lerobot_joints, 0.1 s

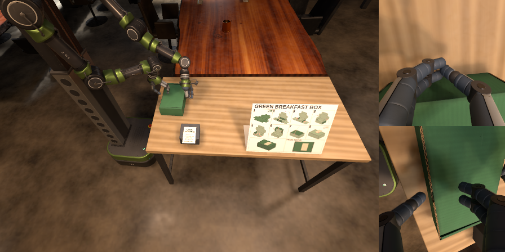R joints -33 6 83 11 -105 35, 443 10 901, 34 0 -94, 94 0 34, 51, tips 0 -34 145, 12 34 146, -12 34 146. L joints -14 33 33 50 -61 67, 634 3 869, 19 -9 -98, -15 -99 7, 0, tips 0 5 144, 12 -3 146, -12 -5 146. Torso joints 808. Base. Camera 808 -881 1817, -13 55 -82, 99 12 -7
{"right_j1.pos": -33.3, "right_j2.pos": 6.2, "right_j3.pos": 82.6, "right_j4.pos": 11.3, "right_j5.pos": -105.2, "right_j6.pos": 34.7, "right_grip.pos": 41, "right_thumb_x.pos": 0.0, "right_thumb_y.pos": -34.2, "right_thumb_z.pos": 145.1, "right_index_x.pos": 11.5, "right_index_y.pos": 33.9, "right_index_z.pos": 146.3, "right_middle_x.pos": -11.5, "right_middle_y.pos": 34.3, "right_middle_z.pos": 146.1, "left_j1.pos": -13.7, "left_j2.pos": 33.2, "left_j3.pos": 33.0, "left_j4.pos": 50.3, "left_j5.pos": -61.3, "left_j6.pos": 67.4, "left_grip.pos": 0, "left_thumb_x.pos": 0.0, "left_thumb_y.pos": 5.4, "left_thumb_z.pos": 144.1, "left_index_x.pos": 11.5, "left_index_y.pos": -2.8, "left_index_z.pos": 146.4, "left_middle_x.pos": -11.5, "left_middle_y.pos": -4.9, "left_middle_z.pos": 146.1, "t1.pos": 807.9, "forward.pos": 0.0, "left.pos": 0.0, "turn_left.pos": 0.0}

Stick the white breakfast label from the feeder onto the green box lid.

{"right_j1.pos": -29.0, "right_j2.pos": 1.5, "right_j3.pos": 92.8, "right_j4.pos": 11.9, "right_j5.pos": -108.9, "right_j6.pos": 24.6, "right_grip.pos": 42, "right_thumb_x.pos": 0.0, "right_thumb_y.pos": -34.7, "right_thumb_z.pos": 145.2, "right_index_x.pos": 11.5, "right_index_y.pos": 34.4, "right_index_z.pos": 146.4, "right_middle_x.pos": -11.5, "right_middle_y.pos": 34.6, "right_middle_z.pos": 146.2, "left_j1.pos": -11.6, "left_j2.pos": 31.1, "left_j3.pos": 37.8, "left_j4.pos": 56.6, "left_j5.pos": -61.5, "left_j6.pos": 63.7, "left_grip.pos": 0, "left_thumb_x.pos": 0.0, "left_thumb_y.pos": 4.7, "left_thumb_z.pos": 143.9, "left_index_x.pos": 11.5, "left_index_y.pos": -1.0, "left_index_z.pos": 145.5, "left_middle_x.pos": -11.5, "left_middle_y.pos": -4.9, "left_middle_z.pos": 146.5, "t1.pos": 807.9, "forward.pos": -0.1, "left.pos": -0.1, "turn_left.pos": 0.0}
